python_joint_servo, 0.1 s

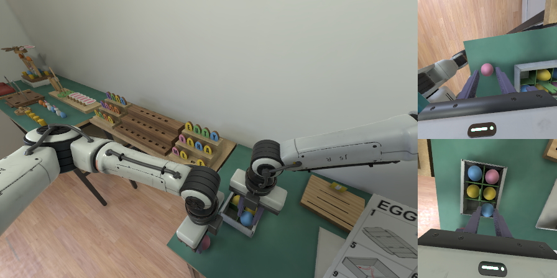R joints 104 17 -122 106 -84 60 105, 395 -61 67, 0 -1 -100, -37 -93 1, 35. L joints 76 26 -97 121 73 -85 -15, 314 62 52, 0 0 -100, 94 -35 -1, 50. Torso joints 389. Base. Camera 154 16 567, 75 14 -65, 19 -98 0
right.servo_j([1.812, 0.296, -2.133, 1.845, -1.459, 1.049, 1.835])
right.gripper.move(0.035)
left.servo_j([1.331, 0.455, -1.697, 2.108, 1.270, -1.488, -0.254])
left.gripper.move(0.050)
torso.move(0.389)
base.move(0.000, 0.000, 0.000)

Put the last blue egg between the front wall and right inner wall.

right.servo_j([1.796, 0.297, -2.145, 1.840, -1.474, 1.027, 1.835])
right.gripper.move(0.033)
left.servo_j([1.316, 0.455, -1.711, 2.098, 1.247, -1.474, -0.257])
base.move(0.000, 0.000, 0.001)
